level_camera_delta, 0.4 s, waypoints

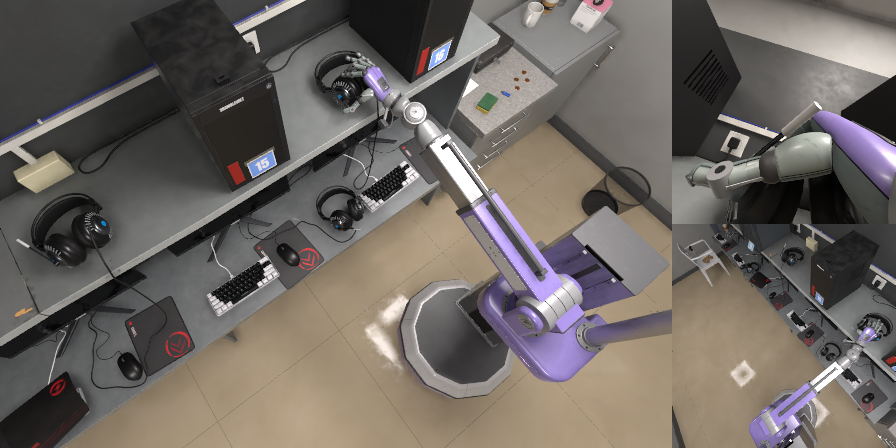R 31 939 862, -81 42 42, -22 -87 44, 68, tips 85 -16 96, 22 68 123, 4 67 124, -12 105 119, -32 109 93. Camera 1603, 0 92 38, 100 0 0

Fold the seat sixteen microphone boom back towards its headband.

R498514500494497491490t500500500i499497500m500490497r500500500l500500500
